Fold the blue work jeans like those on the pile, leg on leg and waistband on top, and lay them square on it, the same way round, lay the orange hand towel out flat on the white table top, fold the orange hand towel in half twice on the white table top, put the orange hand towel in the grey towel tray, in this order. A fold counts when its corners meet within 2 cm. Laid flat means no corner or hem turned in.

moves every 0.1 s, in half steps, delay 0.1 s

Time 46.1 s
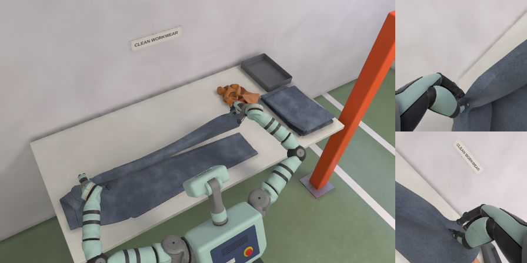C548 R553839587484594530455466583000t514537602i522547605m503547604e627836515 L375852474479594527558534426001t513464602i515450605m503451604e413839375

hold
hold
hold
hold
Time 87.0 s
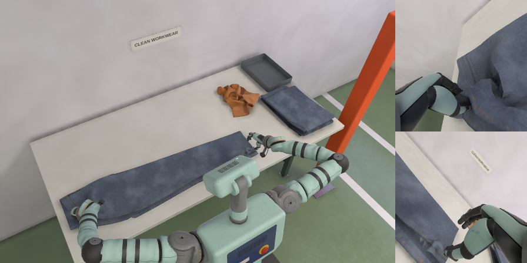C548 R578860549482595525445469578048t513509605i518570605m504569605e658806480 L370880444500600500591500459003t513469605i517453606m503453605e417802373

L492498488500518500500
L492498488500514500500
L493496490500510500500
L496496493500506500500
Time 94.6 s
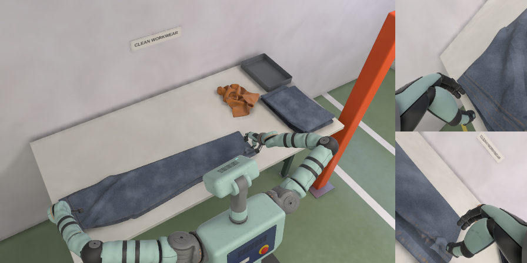C548 R575867555491599514445483582037t513515604i518565605m504566605e643790491 L358867443502600498551497414036t513484604i518436605m503434605e417803372

R494520511489502494500t500502500i500498500 L495520524504496504500t501491499i500506500m500503500
R492522510490502495500t500501500i500498500m500498500 L495522524503496503500t500498501i500504501m500504501
R494522508492502494500t500503500m500499500 L493526522
R494524508495500494500t500507499i500496500m500497500 L495530521501500501500t499501500i500502500m500504500
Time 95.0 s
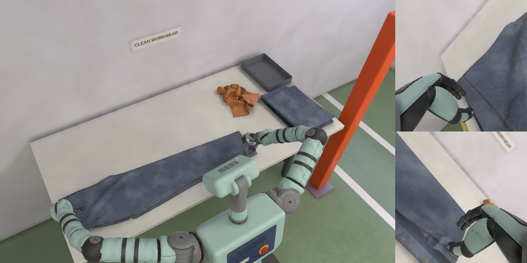C548 R573872557496600506446493584034t513517604i518563605m504564605e630783497 L356872449500600499554499416025t513477604i518441605m503438605e416807378

R495526507494500497500t500500501i500500501m499500500 L496530517t500498500m500501500
R498526504494500497500t500506499i500495500m500497500 L499530511t500491498i500506499m500503499
R501526501497500497500t500498500i500500501m500499500 L501526504t500499500i500501500m500501500
R501524499t500498500i500500499 L501518499t500495499i500503499m500503499
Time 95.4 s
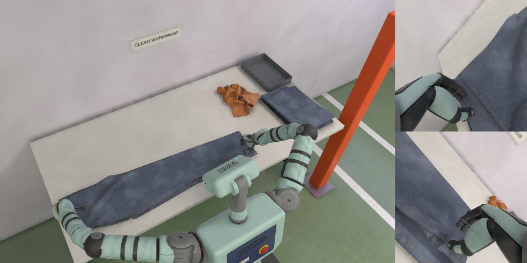C548 R572879559500600501446499584029t513520604i518561606m503562605e622783501 L355880453500600500553500415022t513477604i518444605m503441605e415812383

R503516497i500501500 L503512500t500504501i500498501m500501501
R504512499 L501508499
Lt500504501
R501500499 L503502497t500504501i500497501m500501500
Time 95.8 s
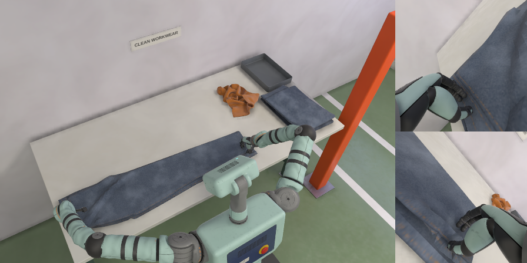C548 R572884559500600500446500584029t513518604i518560605m503561605e622787503 L355883453500600500554500416019t513475604i518445605m503443605e415815384

Lt500505501
hold
Rt500497500i500503500m500502500 Lt500506501i501496500
R502498496 L500500500
R503498494t500496500i500504499m500503500 L500498500t500506501i501495500
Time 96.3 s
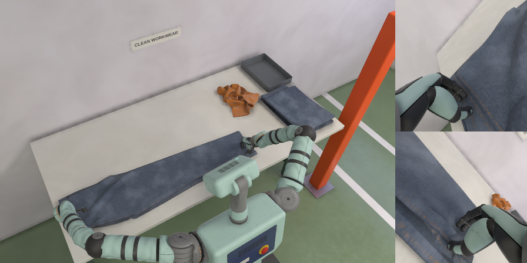C548 R572884559500600500446500584030t513518604i518560605m503561605e622788503 L355883453500600500554500416019t513476604i517445605m503443606e415815384

R505500493t500496500i500504499m500503500 L500498500t500506501
R505498493t500495501i500505500m500504501 L499500501i500497501
R503498494t500495500 L499500501m500499500
R503498494t500496500i500504500m500504500 L499498501
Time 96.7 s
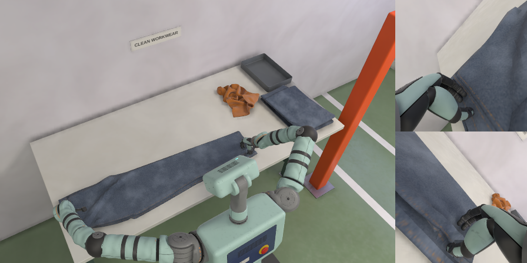C548 R573884558500600501446500584039t513514604i518565605m504565605e624788503 L354883454500600500554500416022t513478605i518443605m503445605e415815385

R503498494t500499500i500503500m500503500 L497500503t499504500
R503498494t500499500i500504500m500503500 L497500503t499503500m500498500
R503498494 L496500501
R503498494t500499500i500503500m500503500 L494500503t499500500i499498500
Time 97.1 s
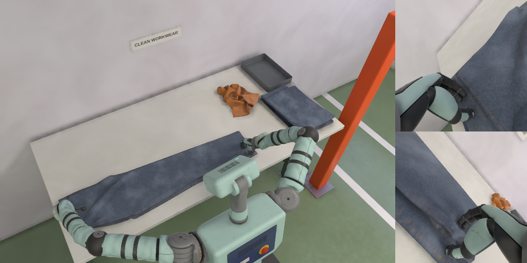C548 R573884557500600501446499584046t512511605i518569605m504569605e625788502 L354883455500600500554500416025t513481605i518443605m503444605e415816386

R503498494 L494500503t499499500i499500500
R503498494t500498500i500502501m500502500 L494500503t500493499i500503499m500501500
R503498494t500498500 L493498501t500488498i500506499m500502500
R503498494t500497500i499501500m500501500 L493500501t500487497i500506498m500503499
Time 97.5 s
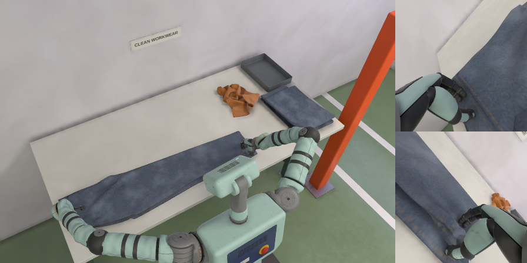C548 R574884556500600501446499584050t512510605i518573605m504573605e626788502 L352883455500600500554500416025t513481605i517444605m503444605e415817388

R503498494 L491500502t500491498i500504499m500502500
R503500494 L493498501t500497499i500501500
Rm499498500 L497498500t500502501i500499501
Rt500501500m499500500 Li500498501
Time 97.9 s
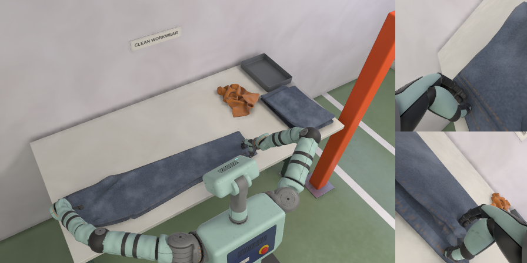C548 R574884555500600501446499584054t512507605i517574605m504575605e627789501 L350884456500600500554500416010t513470603i518450604m503446604e416819391

Rt500505500i500496500m500498500 Lt499503501
Rt501510499i500493500m500496499
Lt499503501i500498501
Rm500495500
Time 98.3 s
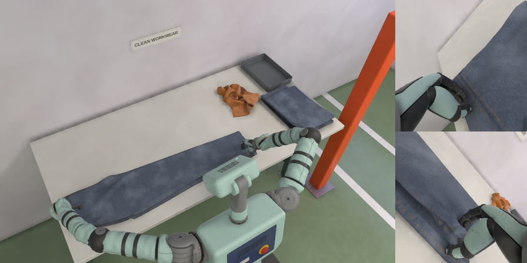C548 R574884555500600501446499584046t513513604i517570605m503573605e628789501 L350884456500600500554500416012t513472603i518449604m503446604e416819391

Rt500502500i501496500m500496500
hold
R500496497t499499500i500498500 L501496499m500500501
R500488497m500498500 L503490497
